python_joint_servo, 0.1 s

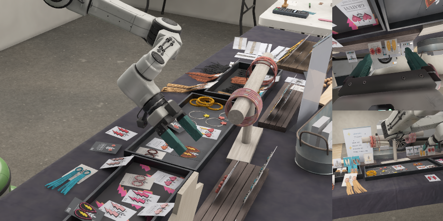R joints 28 72 88 97 -21 -80 -80, 550 -609 111, 52 -62 -60, 75 66 -4, 94. Torso joints 337. Camera -20 -1802 823, 35 84 -43, 93 -36 6
arm.servo_j([0.485, 1.253, 1.534, 1.695, -0.358, -1.391, -1.388])
arm.gripper.move(0.094)
torso.move(0.337)

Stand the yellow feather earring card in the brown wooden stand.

finish()
